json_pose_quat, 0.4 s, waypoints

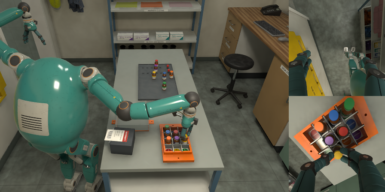R -85 -775 934, 2 2 -100, 96 -27 1, 14, tips 0 -15 145, 12 15 146, -12 16 146. L 376 355 1126, 0 0 -100, 0 -100 0, 126, tips 0 75 145, 12 -74 147, -12 -74 147. Base. Camera -884 -760 1772, 77 19 -61, 24 -97 0
{"right": {"position": [-0.085, -0.775, 0.934], "rotation": [0.003, -0.796, -0.605, -0.012], "gripper": 0.014, "thumb": [0.000, -0.015, 0.145], "index": [0.012, 0.015, 0.146], "middle": [-0.012, 0.016, 0.146]}, "left": {"position": [0.376, 0.355, 1.126], "rotation": [0.001, 1.000, 0.001, 0.000], "gripper": 0.126, "thumb": [0.000, 0.075, 0.145], "index": [0.012, -0.074, 0.147], "middle": [-0.012, -0.074, 0.147]}, "base": [0.000, 0.000, 0.000]}

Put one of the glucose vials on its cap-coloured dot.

{"right": {"position": [-0.085, -0.775, 0.917], "rotation": [0.002, -0.796, -0.605, -0.011], "gripper": 0.000, "thumb": [0.000, -0.004, 0.141], "index": [0.012, 0.008, 0.143], "middle": [-0.012, 0.007, 0.143]}}
